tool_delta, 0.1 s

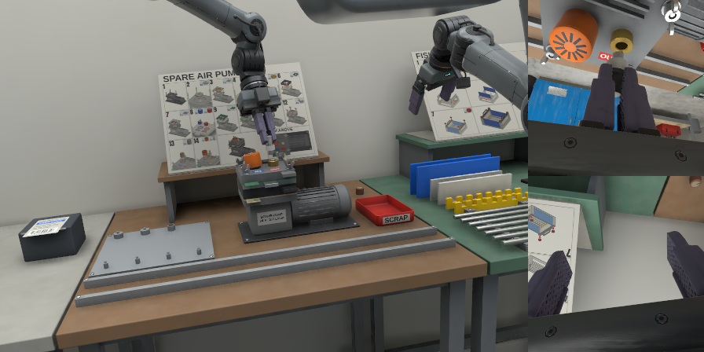R 429 134 1179, -2 79 61, -91 23 -34, 94. L -5 175 1065, 17 89 -43, 94 -2 33, 10. Base. Camera 1268, -2 24 97, 100 9 0

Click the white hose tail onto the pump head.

R500501499500500500500 L502505507501497498490 B500500500
